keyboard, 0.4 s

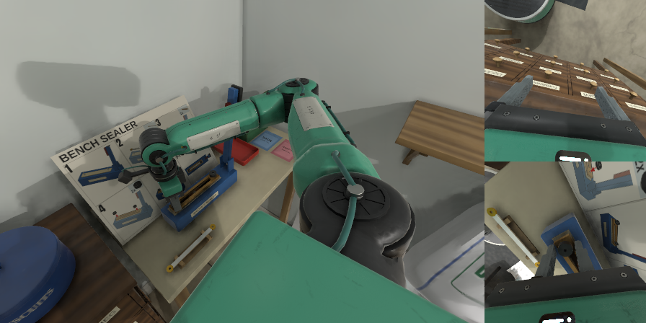R -195 541 403, 1 100 -1, -52 1 85, 33. L -510 482 -247, 0 100 0, -56 0 -83, 110. Base. Head -56 43. Camera 629, 1 68 73, 100 -1 0

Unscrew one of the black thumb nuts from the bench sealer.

R> w1 e48
